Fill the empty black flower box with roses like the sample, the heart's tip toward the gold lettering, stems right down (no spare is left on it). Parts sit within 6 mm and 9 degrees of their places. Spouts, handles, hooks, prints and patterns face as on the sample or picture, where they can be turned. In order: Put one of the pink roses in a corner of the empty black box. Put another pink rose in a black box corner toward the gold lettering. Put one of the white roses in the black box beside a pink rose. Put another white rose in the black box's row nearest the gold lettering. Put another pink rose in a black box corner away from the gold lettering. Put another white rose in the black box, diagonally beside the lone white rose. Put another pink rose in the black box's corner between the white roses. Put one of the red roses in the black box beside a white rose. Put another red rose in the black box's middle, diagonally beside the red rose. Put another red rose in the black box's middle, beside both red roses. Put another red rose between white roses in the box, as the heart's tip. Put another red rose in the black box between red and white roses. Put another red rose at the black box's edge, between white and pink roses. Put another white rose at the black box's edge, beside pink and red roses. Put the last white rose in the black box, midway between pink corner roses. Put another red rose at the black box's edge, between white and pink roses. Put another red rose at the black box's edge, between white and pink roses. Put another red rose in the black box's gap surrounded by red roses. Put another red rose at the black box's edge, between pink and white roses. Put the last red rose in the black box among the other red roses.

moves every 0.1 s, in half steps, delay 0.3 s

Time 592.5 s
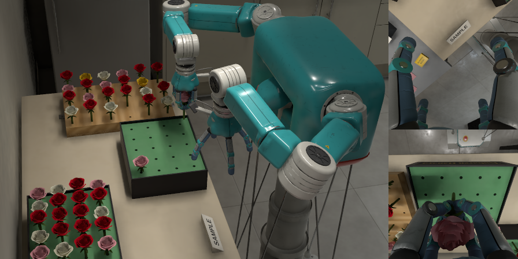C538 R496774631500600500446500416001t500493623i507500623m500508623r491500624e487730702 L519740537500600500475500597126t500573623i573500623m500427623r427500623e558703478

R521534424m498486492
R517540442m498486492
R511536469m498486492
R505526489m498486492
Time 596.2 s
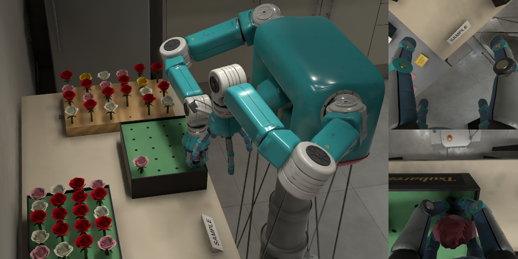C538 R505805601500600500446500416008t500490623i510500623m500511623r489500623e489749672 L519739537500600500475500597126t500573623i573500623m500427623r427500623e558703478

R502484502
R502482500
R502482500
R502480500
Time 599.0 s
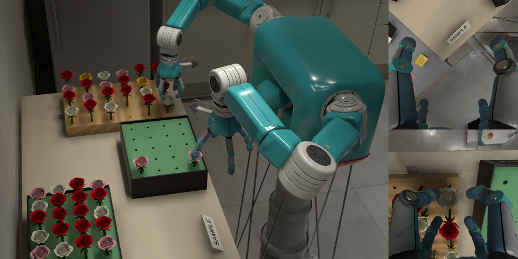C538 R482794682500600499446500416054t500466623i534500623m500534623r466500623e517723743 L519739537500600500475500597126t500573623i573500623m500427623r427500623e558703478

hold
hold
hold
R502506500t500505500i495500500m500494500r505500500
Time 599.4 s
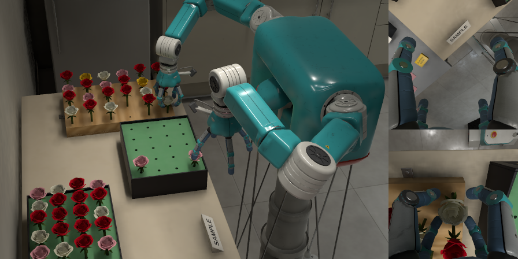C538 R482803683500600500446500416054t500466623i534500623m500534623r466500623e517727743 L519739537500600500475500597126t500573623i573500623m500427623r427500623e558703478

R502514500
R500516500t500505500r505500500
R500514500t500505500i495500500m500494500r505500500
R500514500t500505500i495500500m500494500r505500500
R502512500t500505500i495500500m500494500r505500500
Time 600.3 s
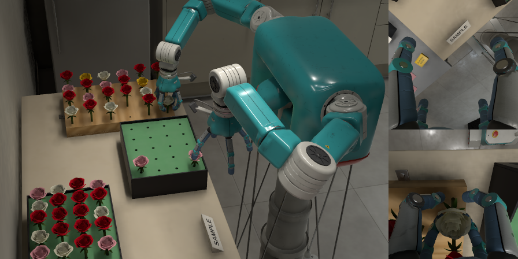C538 R482808683500600500446500416035t500476623i526500623m500524624r474500623e516731742 L519739537500600500475500597126t500573623i573500623m500427623r427500623e558703478

R502502502t500505500i495500500m500494500r506500500
R502502502t500505500i495500500m500494500r506500500
R502502500t500505500i495500500m500494500r506500500
R502502500t500505500i495500500m500494500r506500500
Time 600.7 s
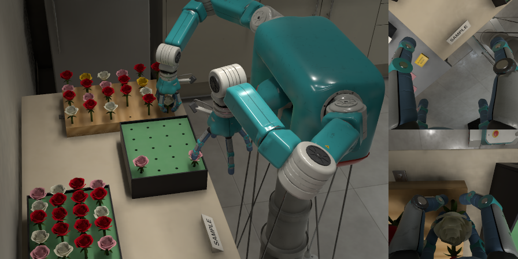C538 R482810683500600500446500416023t500481623i520500623m500518624r480500623e516732742 L519739537500600500475500597126t500573623i573500623m500427623r427500623e558703478

Rt500505500i495500500m500493500r506500500
Rt500505500i495500500m500493499r506500499
R500498500t500505500i494500500m500493499r507500499
Rt500505500i494500500m500498499r502500499
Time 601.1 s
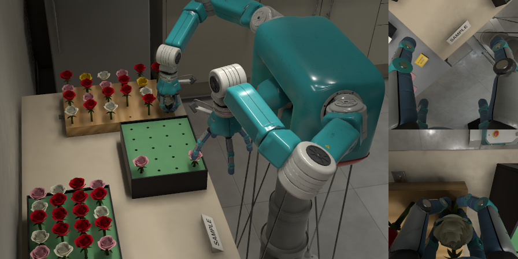C538 R482811683500600500446500416011t500487623i515500623m500512624r487500624e516732742 L519739537500600500475500597126t500573623i573500623m500427623r427500623e558703478

Rt500501499i494500499r501500499
R502496502t500500499i494500499
R502484502t500505498i495500498m500491496r508500497
R502468500t500510495i490500494m500485492r515500493
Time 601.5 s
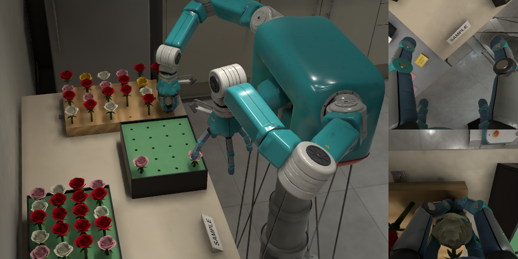C538 R482811683500600500446500416004t500491624i510500624m500509625r490500624e516732742 L519739537500600500475500597126t500573623i573500623m500427623r427500623e558703478

R503444492t500512494i488500492m500483490r517500491
R506426481m500483490
R514426458e481472488
R520436432
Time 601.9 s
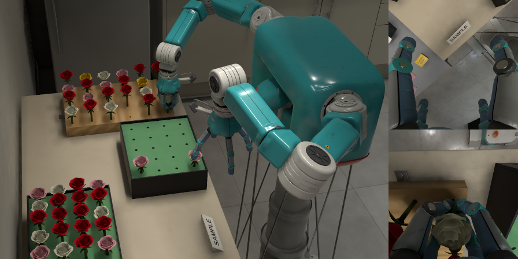C538 R482808683500600500446500416003t500492624i507500624m500508624r491500624e516730743 L519739537500600500475500597126t500573623i573500623m500427623r427500623e558703478

R524448417m499484491
R526458411
R528466409
R527470407
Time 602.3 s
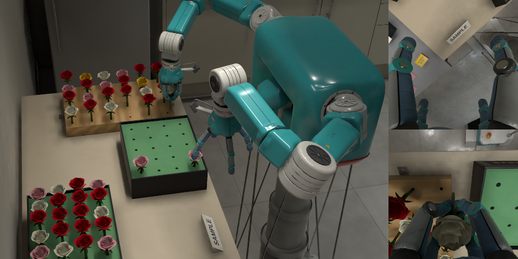C538 R485793674500600500446500416001t500493624i506500623m500508624r491500624e512725740 L519739537500600500475500597126t500573623i573500623m500427623r427500623e558703478

R527472407
R527476407
R527480407m499484491
R529482405i489500494m499484491
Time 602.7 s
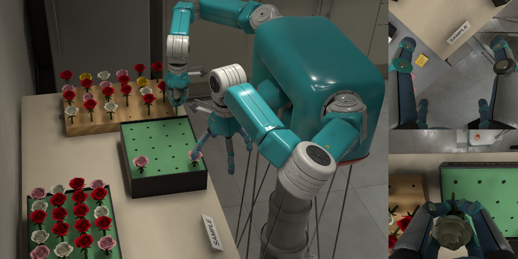C538 R490786654500600500446500416001t500493624i506500623m500508624r491500624e499731726 L519739537500600500475500597126t500573623i573500623m500427623r427500623e558703478

R529488405m499484491
R528496409m498484491
R523512426m498484491
R517524444i489500493m498484490
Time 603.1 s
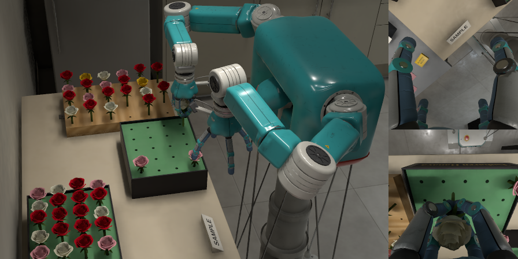C538 R496781633500600500446500416001t500493624i506500623m500508624r491500624e489734705 L519739537500600500475500597126t500573623i573500623m500427623r427500623e558703478

R511526469m498484490
R505522489m498484490
R502512500m498484491
Rm498484491
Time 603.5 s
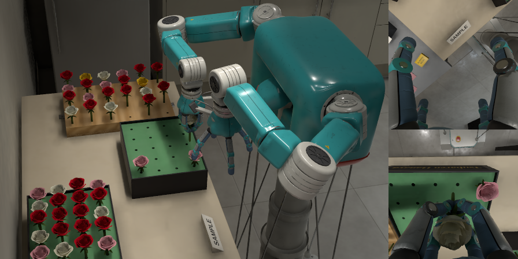C538 R501784616500600500446500416001t500493624i507500623m500508624r491500624e485738686 L519739537500600500475500597126t500573623i573500623m500427623r427500623e558703478

Rt499510494m498484491r516500490
Rm498484491
R502500502t499510495m498484491
R502508502t499510495i489500494m498484491
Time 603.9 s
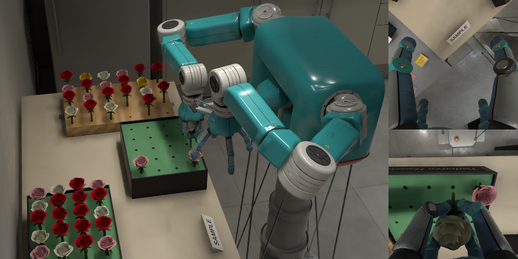C538 R501787615500600500445500416001t500493624i507500623m500508624r491500624e485740685 L519739537500600500475500597126t500573623i573500623m500427623r427500623e558703478

R502518500t499510495m498484491
R502524500m498484491
R502524502m498484491
R500522502t499510494m498484490
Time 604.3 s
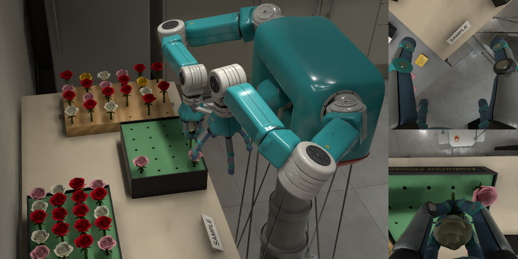C538 R501788615500600500446500416001t500493624i507500623m500508624r492500623e486740685 L519739537500600500475500597126t500573623i573500623m500427623r427500623e558703478

R500518500t499510494m498484490
R502518500t499510494m498484490
R504518500m498484491
R504524502t499511494i488500493m498483490r516500490
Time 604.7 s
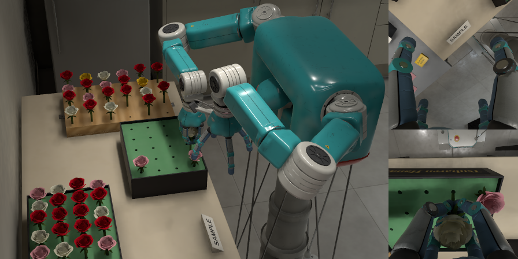C538 R501794615500600500446500416001t500493624i507500623m500508624r492500623e486743686 L519739537500600500475500597126t500573623i573500623m500427623r427500623e558703478

R502530502t499512493i486500491m498481489r518500489
R502534502t499513492i484500490m498480487r519500488
R504534502t499513492m498479486r520500487
R504530502t499513492m497479487
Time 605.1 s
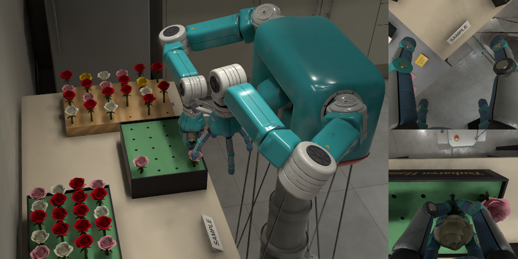C538 R502798615500600499446499416001t500493623i507500623m500507624r492500623e487746686 L519739537500600500475500597126t500573623i573500623m500427623r427500623e558703478

R502524502t499513492m497479487
R502514502t499513492m497479487
Rt499513492m497480487
Rt499513492m497480487
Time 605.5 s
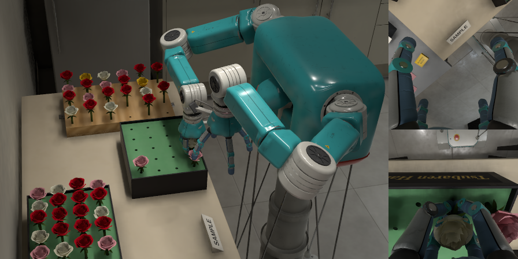C538 R502805615500600499446499416000t500493623i507500623m500507624r492500623e489749686 L519739537500600500475500597126t500573623i573500623m500427623r427500623e558703478

Rt499513492m497480487
Rt499510494i488500493m498485491r515500491
R502506502t500504499i496500498m499495498r505500498
R502504502t500499500i501500500m500501500r499500500
R502500502t500498500i502500500m500502500r498500500
R502496502t500496500i503500500m500503500r497500500
R502492502t500495500i504500500m500504500r496500500
R502488502t500488500i512500500m500513499r488500499
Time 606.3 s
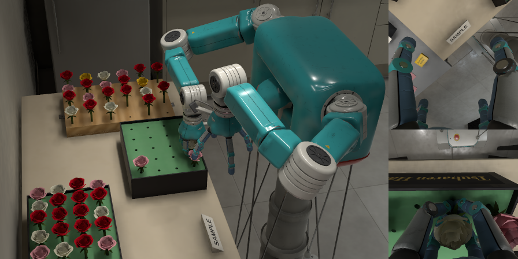C538 R502805615500600499446499416002t500492624i508500623m500508624r491500624e489750686 L519739537500600500475500597126t500573623i573500623m500427623r427500623e558703478

R502486500t500482499i519500500m500520499r481500499
R502488500t500479500i523500500m500522500r479500500
R502486500i516500500
R502484502
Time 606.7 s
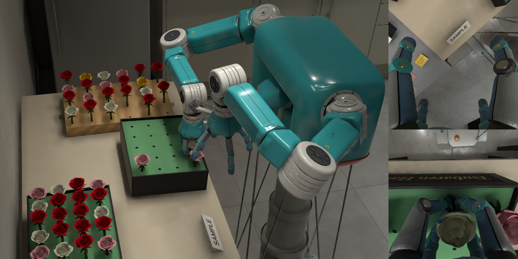C538 R502804615500600500446500416017t500484624i514500623m500515623r484500623e488749686 L519739537500600500475500597126t500573623i573500623m500427623r427500623e558703478

R500482502r497500500
R500482500
R502482500i501500500
R502478500
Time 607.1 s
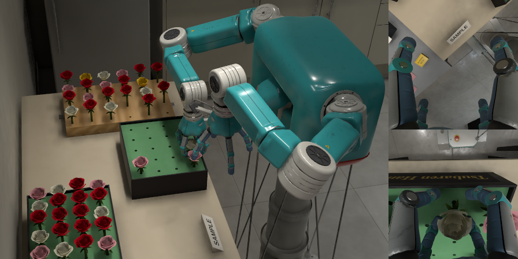C538 R502801615500600500446500416053t500466624i533500623m500533623r467500623e488748686 L519739537500600500475500597126t500573623i573500623m500427623r427500623e558703478

R502474500
R500468502
R498456504
R493446507
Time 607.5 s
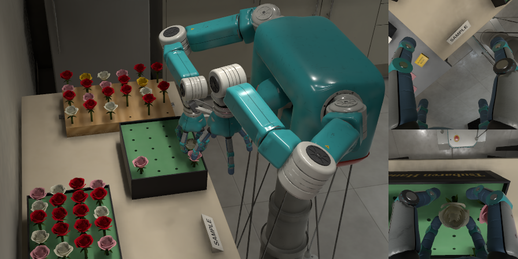C538 R502797615500600500446499416055t500466624i534500623m500534623r467500623e487746686 L519739537500600500475500597126t500573623i573500623m500427623r427500623e558703478

R470450525
R446464545
R431478561
R424486565
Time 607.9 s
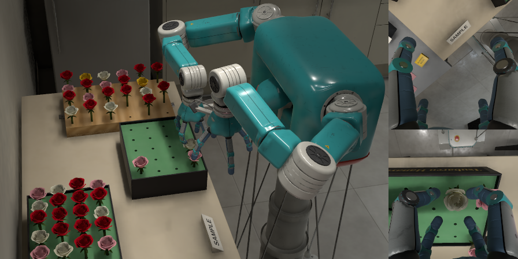C538 R500788616500600500446499416055t500466624i534500623m500534623r467500623e486741686 L519739537500600500475500597126t500573623i573500623m500427623r427500623e558703478

R422492566
R422496566
R420500568e517482551
R420500566e514480539
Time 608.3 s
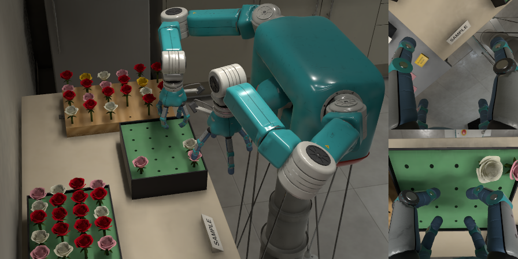C538 R484784629500600499446500416055t500466624i534500623m500534623r467500623e487735700 L519739537500600500475500597126t500573623i573500623m500427623r427500623e558703478

R422500566
R424502565
R422506566
R422508566
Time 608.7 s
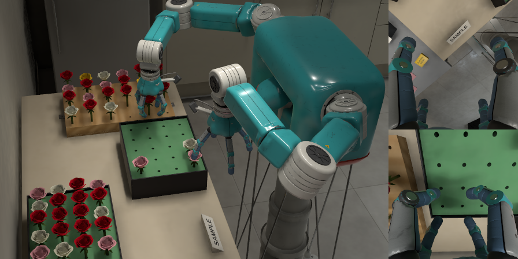C538 R466784644500600500446500416055t500466624i534500623m500534623r467500623e491731711 L519739537500600500475500597126t500573623i573500623m500427623r427500623e558703478

R422510564
R422516564
R427526561
R437536554
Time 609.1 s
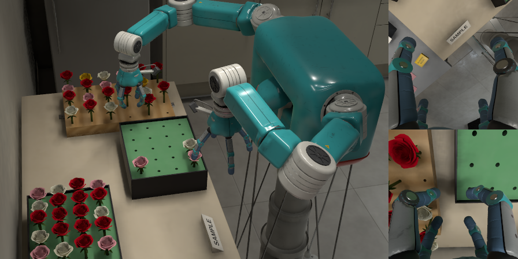C538 R448786659501600500445500416055t500466624i534500623m500534623r467500623e493730716 L519739537500600500475500597126t500573623i573500623m500427623r427500623e558703478

R461550534
R483558514
R497546506
R500528502
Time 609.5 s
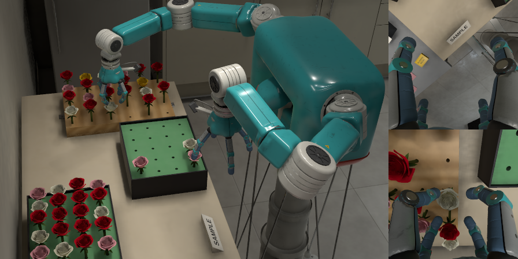C538 R433793671501600500445500416055t500466624i534500623m500534623r467500623e492733713 L519739537500600500475500597126t500573623i573500623m500427623r427500623e558703478

R502514500
hold
hold
hold
